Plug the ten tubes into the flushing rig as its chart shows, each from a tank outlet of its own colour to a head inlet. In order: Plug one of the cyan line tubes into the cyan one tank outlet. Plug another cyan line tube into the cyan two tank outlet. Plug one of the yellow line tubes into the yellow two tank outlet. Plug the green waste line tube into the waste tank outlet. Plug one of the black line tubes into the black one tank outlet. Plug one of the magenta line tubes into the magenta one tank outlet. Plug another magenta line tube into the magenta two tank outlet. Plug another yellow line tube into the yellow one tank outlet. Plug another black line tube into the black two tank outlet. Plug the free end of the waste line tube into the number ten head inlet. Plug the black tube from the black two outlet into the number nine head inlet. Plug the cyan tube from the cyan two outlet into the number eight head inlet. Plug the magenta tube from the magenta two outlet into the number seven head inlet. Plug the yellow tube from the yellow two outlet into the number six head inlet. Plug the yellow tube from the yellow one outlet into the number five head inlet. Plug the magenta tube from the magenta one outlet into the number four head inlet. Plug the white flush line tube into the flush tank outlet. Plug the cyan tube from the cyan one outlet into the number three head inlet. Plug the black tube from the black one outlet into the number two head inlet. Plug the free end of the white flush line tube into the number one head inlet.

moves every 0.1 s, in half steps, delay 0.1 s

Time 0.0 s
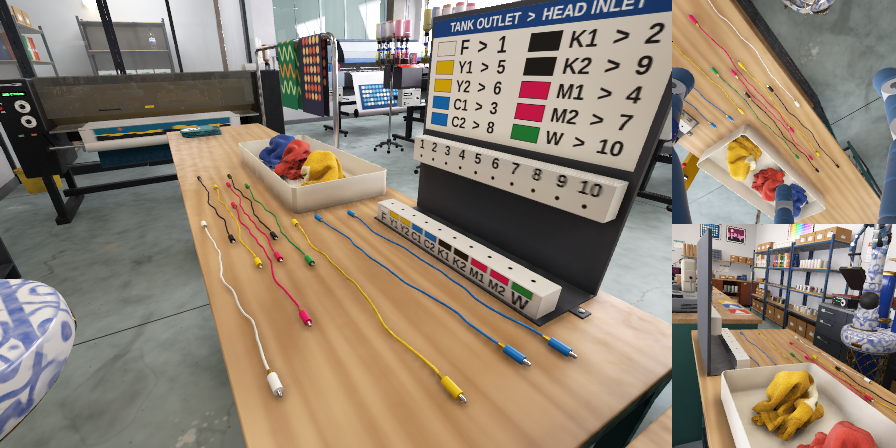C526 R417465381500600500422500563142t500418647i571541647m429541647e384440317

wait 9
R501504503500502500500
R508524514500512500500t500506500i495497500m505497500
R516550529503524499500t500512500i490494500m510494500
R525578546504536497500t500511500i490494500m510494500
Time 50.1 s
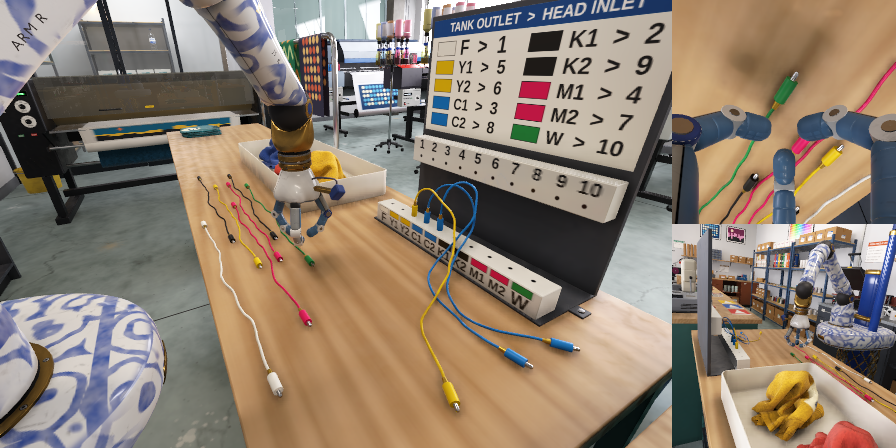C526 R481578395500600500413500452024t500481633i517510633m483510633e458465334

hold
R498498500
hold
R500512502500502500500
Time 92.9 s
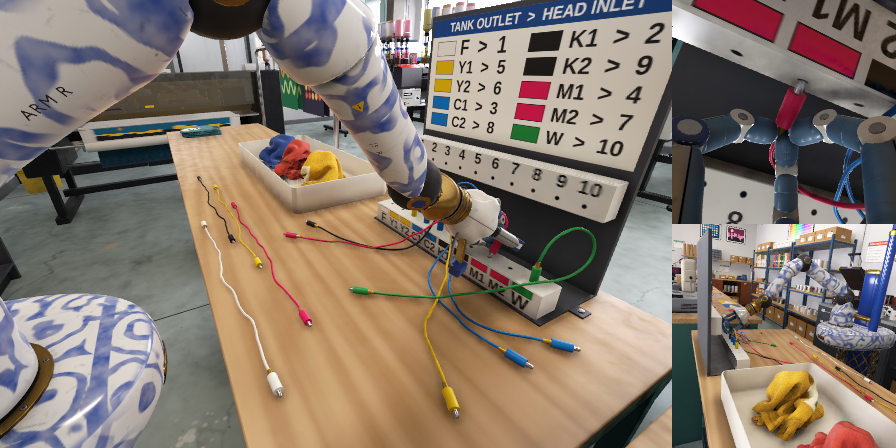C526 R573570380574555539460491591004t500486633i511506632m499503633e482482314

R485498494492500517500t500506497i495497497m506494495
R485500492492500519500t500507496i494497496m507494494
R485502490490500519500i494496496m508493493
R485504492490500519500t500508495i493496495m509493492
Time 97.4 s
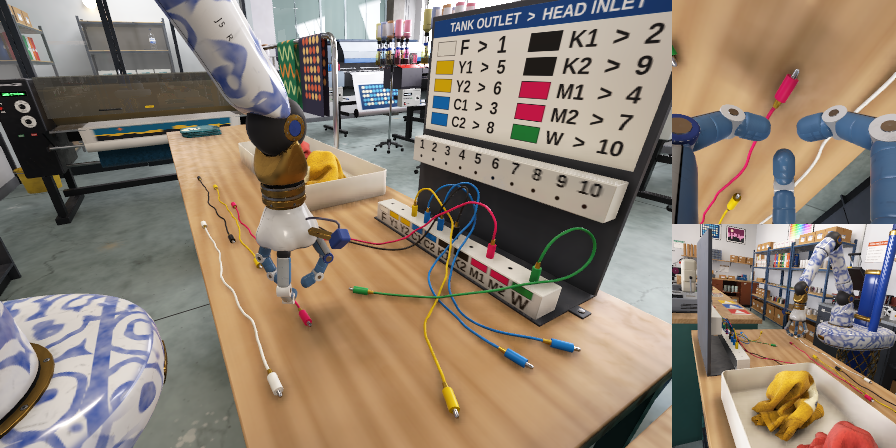C526 R482578353500600500412500453024t500480633i517510632m483510632e447450317

hold
R500504500
R502524500
R504544502500502498500e533524514
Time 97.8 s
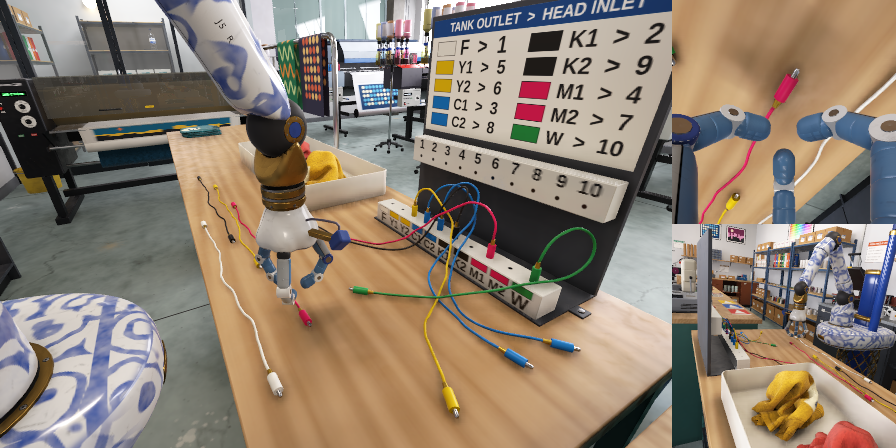C526 R482579353499600500412500453024t500480633i517510632m483510632e448450318

R506552503
R502548502
R500538500
R500526500
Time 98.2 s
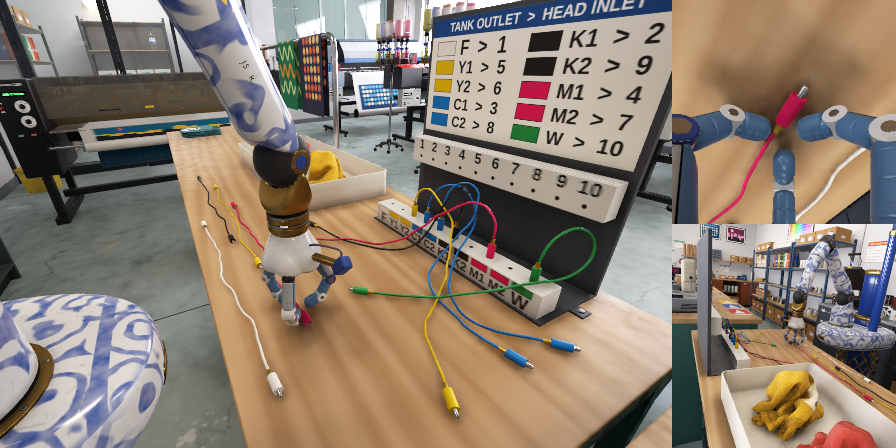C526 R483590353500600500411500454024t500480633i517510632m483510632e455456321

hold
R500502500
Rm500500501
Ri501500501
Rt500502501i498499501m502499501
Rt500504501i496498501m504498501
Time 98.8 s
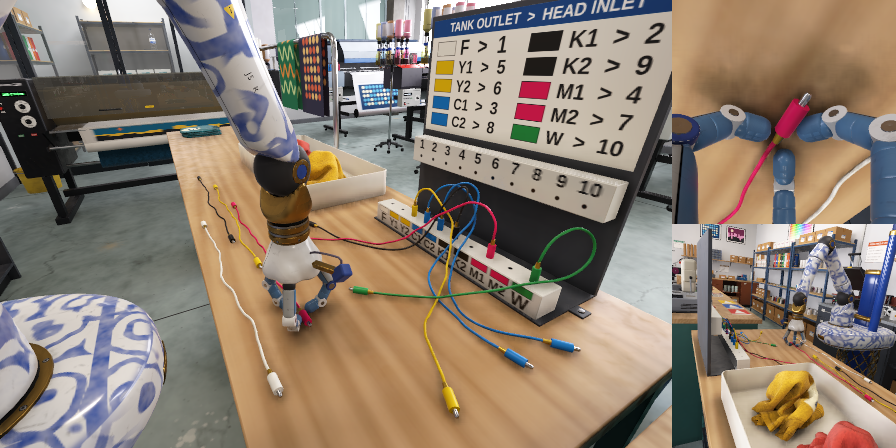C526 R483592353500600500411500454023t500480632i517510632m483510632e456458323

Rt500505500
Rt500504500i496498500m504497500
Rt500501500i498499500m504497500
Rt500498500i501500500m504497500
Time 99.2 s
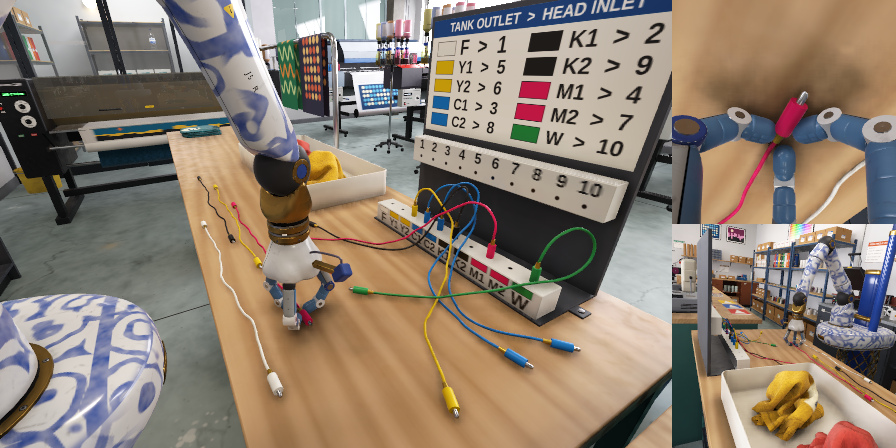C526 R483591353500600500411500454015t500485633i513508632m487508632e456457323

Rt500498500i501500500m504498500
Rm504498500
Rm504498501
Rm504498501
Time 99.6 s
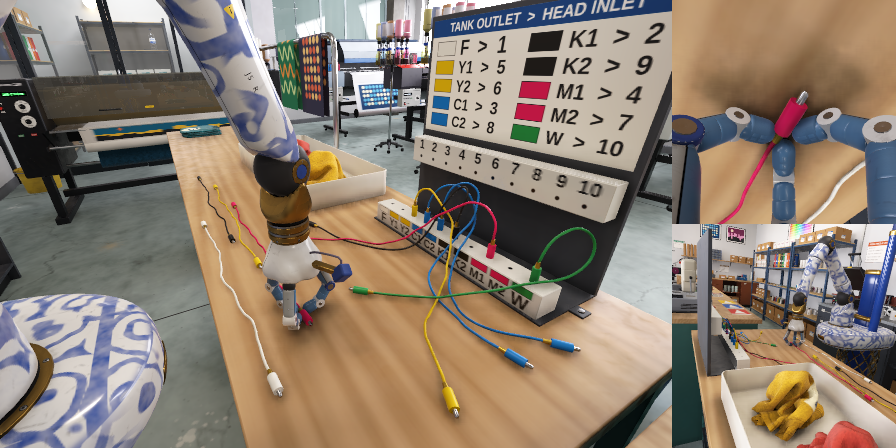C526 R483592353500600500411500454012t500484632i513508632m492505632e456458323

Rm504498501
Rm504498501
Rt500501500i499500500m501499500
Rt500504498i496498498m503498497
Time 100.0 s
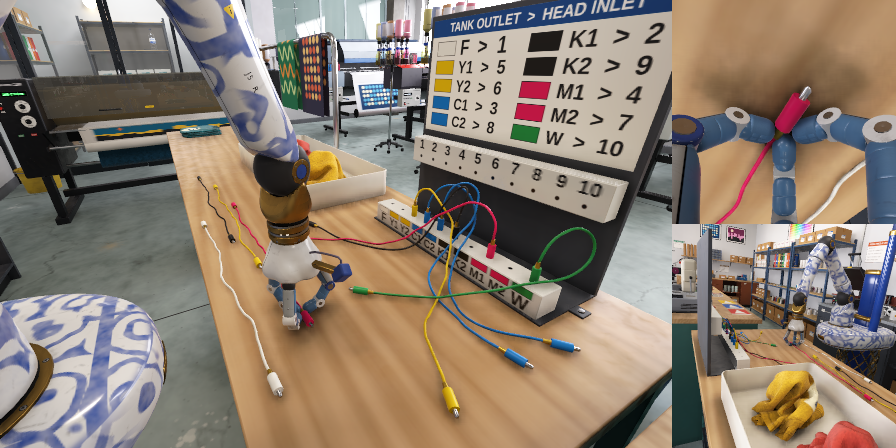C526 R483592354500600500411500454009t500483632i514508632m496502632e456458323

Rt500507497i493496496m505497495
Ri493496495m506496494
hold
Rt500503499i497498499m504497497
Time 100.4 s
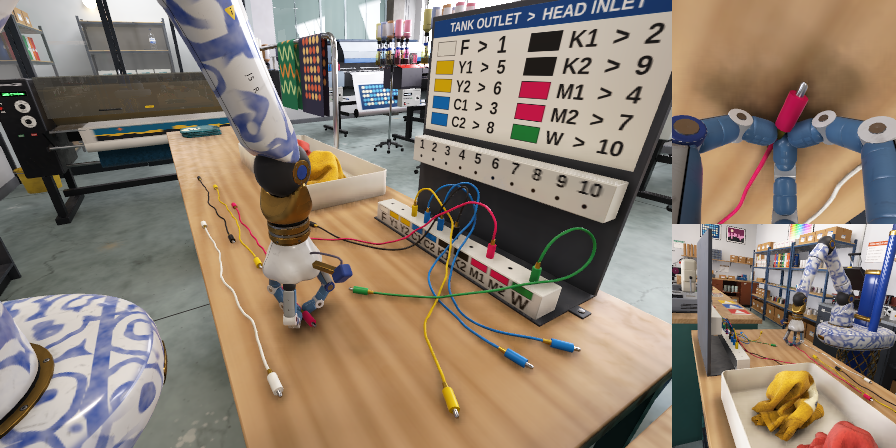C526 R483592353500600500411500454003t500486631i510506630m498503631e456458323

hold
hold
R513472495t500504499
R527442489m504496497
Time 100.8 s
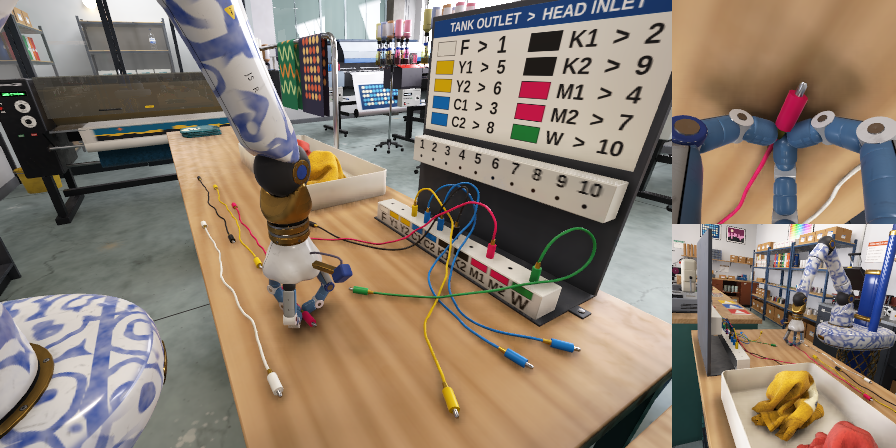C526 R483592353500600500411500454003t500486631i510506631m497503631e456458323

R544416481t500504498
R563406475t500505498i496497498m506495496e486474440
R586414469t500505497i495497497m507495495e507488440
R603430461t500506497i494496496m507494494e528506443
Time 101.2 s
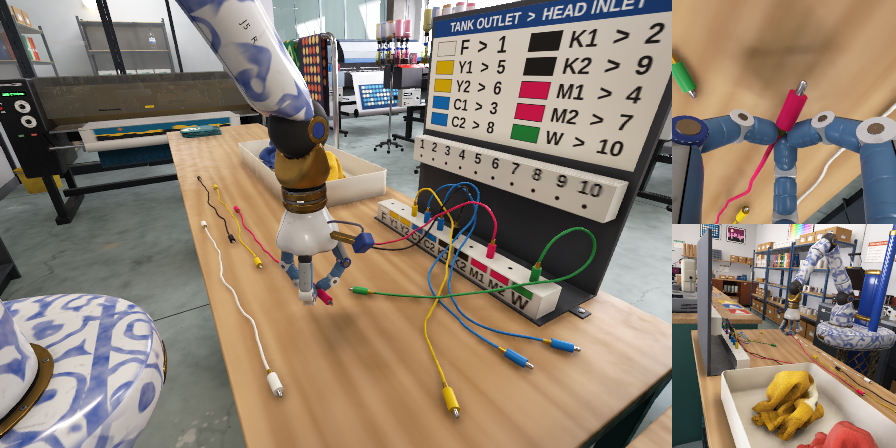C526 R492576350501600500411501454003t500486632i510506631m497503632e452452313

R611442458500502502500m508494494e545520441
R613444458504508502500e554530431
R615444456514522504500e555534424
R611446456526538505500t500507496e547538421
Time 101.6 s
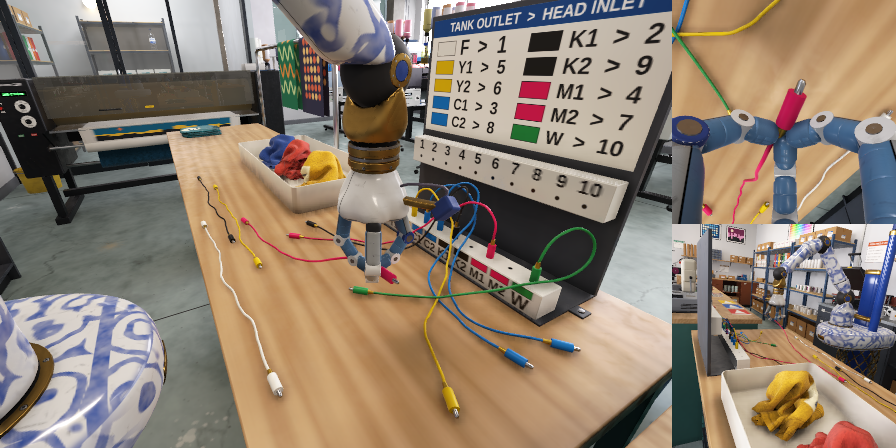C526 R514562342499600501410500456002t500487632i509505631m498502632e460455299

R609448456536552506500i494496496e541538420
R605452457540558506500e532538429
R605452459544560505500
R602458471546558503500
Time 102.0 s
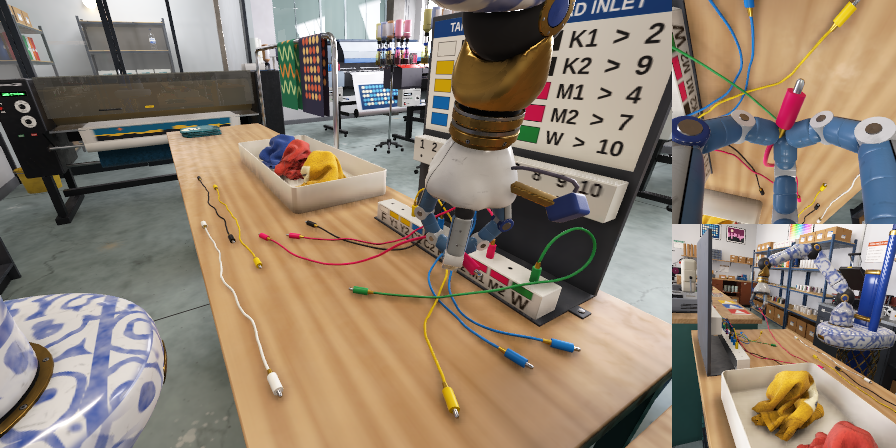C526 R537550333499597524401502489002t500487632i509505631m498502632e469462284

R587480512547556497500
R566510562545552493500
R541532599542544488500
R530544616538540484500
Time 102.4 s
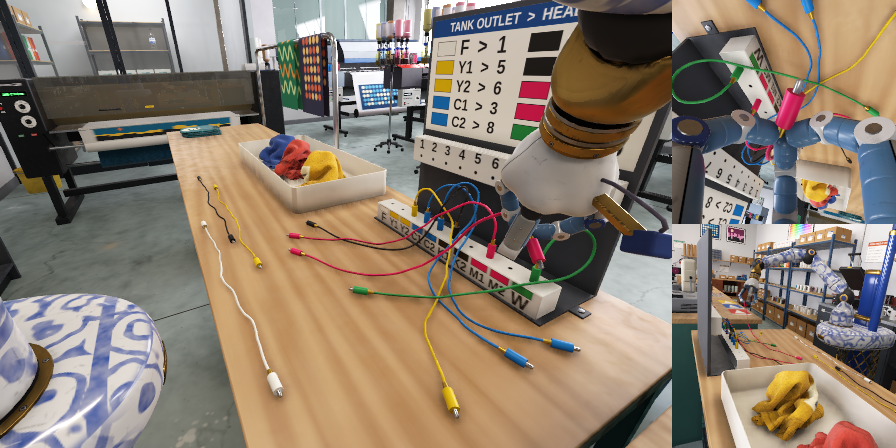C526 R556546336515585551404499529002t500487632i509505631m498502632e474469277

R523548619533536477500
R525552619529532473500
R541558603523526474500
R556564579516520480500
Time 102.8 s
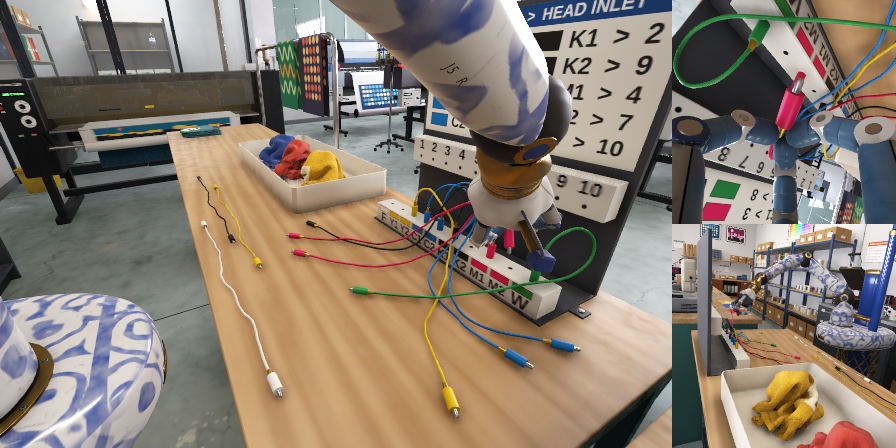C526 R563555361540567562415502552002t500487632i509505631m498502632e479475280

R553556552509514487500
R541542533505508490500
R521522514503504494500
hold
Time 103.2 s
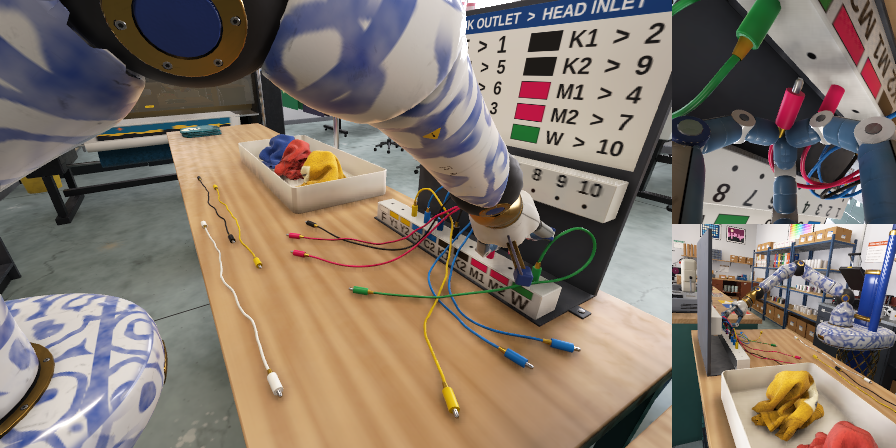C526 R574566373552558563421506561002t500487632i509505631m498502632e488489287

Rt500506497i495497497m507495495
Rt500505498i496498498m506496496
R500502502t500505497
R498508504502500498500i495497497m506495495
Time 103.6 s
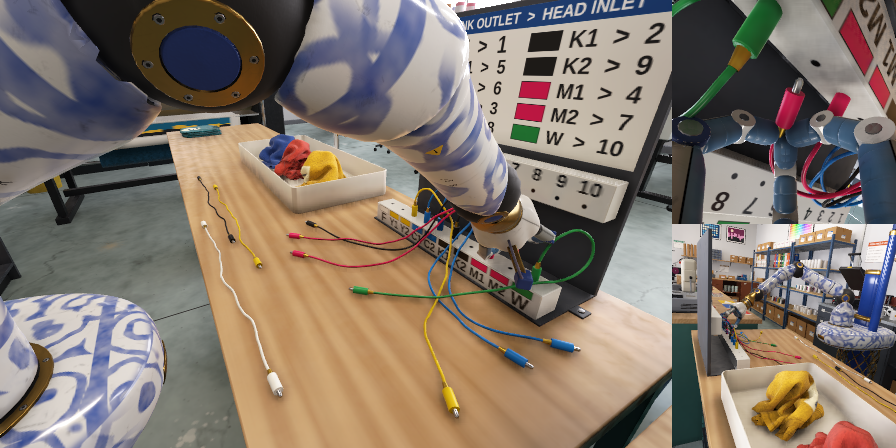C526 R575567374554557562421507561002t500487633i509505632m498503633e489490287

R493514505506500497500
R496516504
R498514500
R500512500
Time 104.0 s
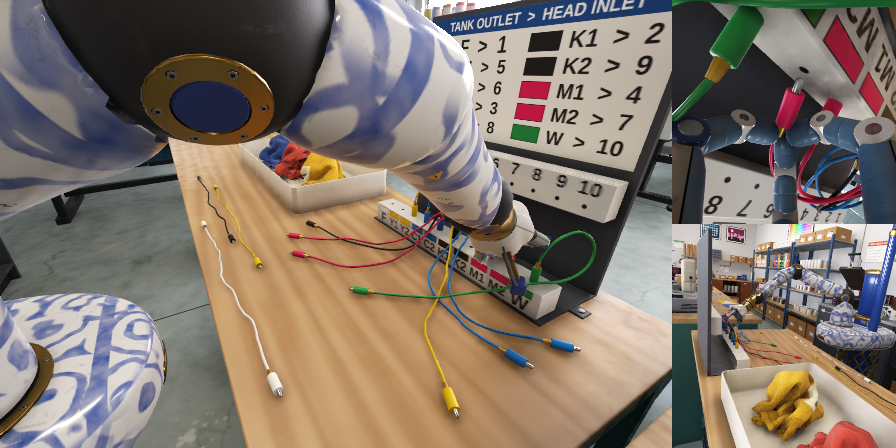C526 R574569375554554564421506562002t500487633i509505632m498503633e490494285

R500510498
R498504496498498502500
R499500492493498507500t500506496m507494494
R500498486489500511500i494496496
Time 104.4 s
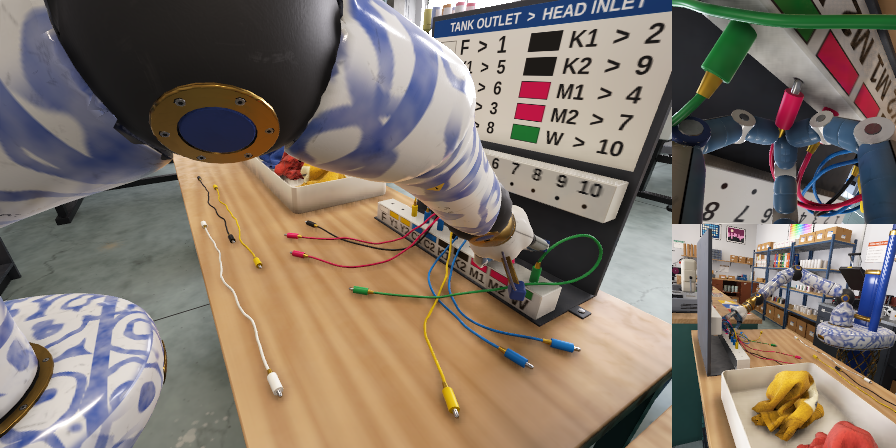C526 R574571374554555564421506561002t500487633i509505632m498503633e490495285

R498498482485502512500t500507496i493496495m509494493
R498500480485500512500
R498500480485500512500
R498502482487500513500
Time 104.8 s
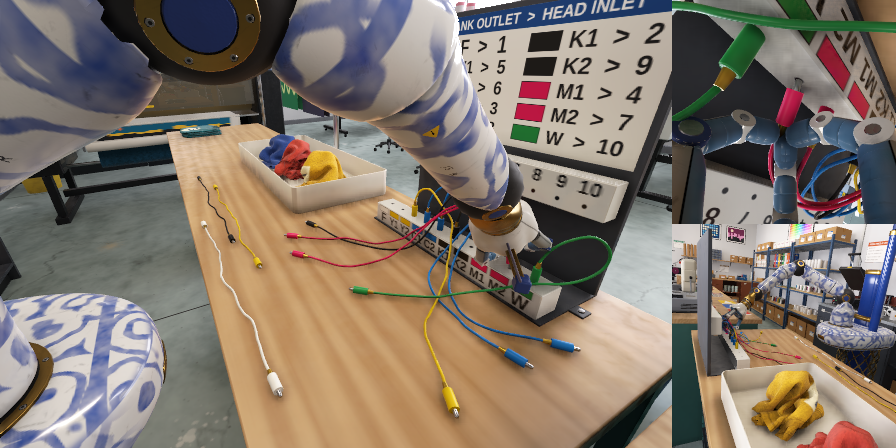C526 R573570372549564559420505560002t500487633i509505632m498503633e488487291

R500504484487502511500
R499506488491502507500
R499506494496500504500
hold
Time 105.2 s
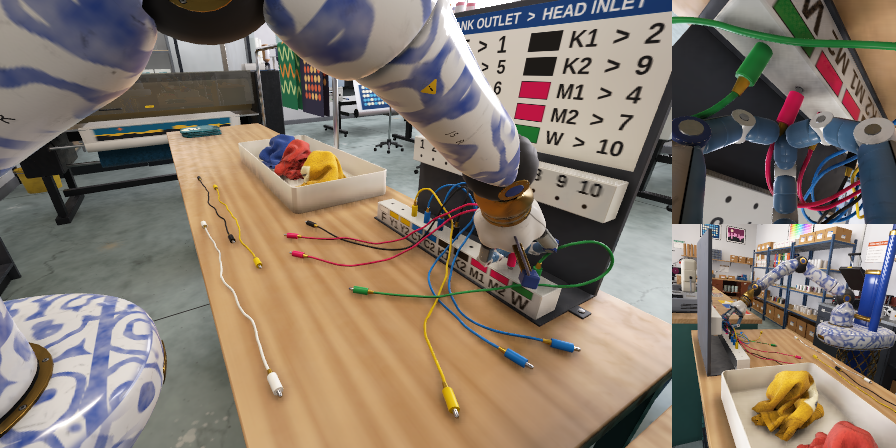C526 R573570369545572553420505560002t500487633i509506632m498503633e486483297

hold
hold
hold
R502510498
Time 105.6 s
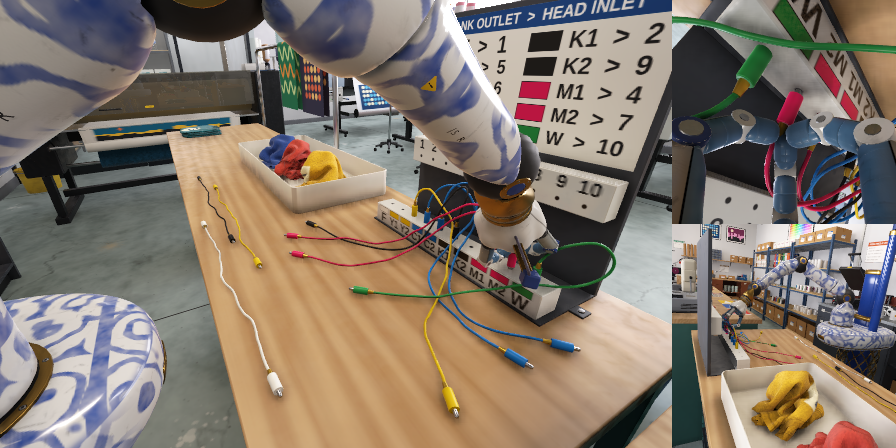C526 R573570368544572553420505560002t500487633i509506632m498503633e486483297

R502514498
R500518498
R500520500
R498522500
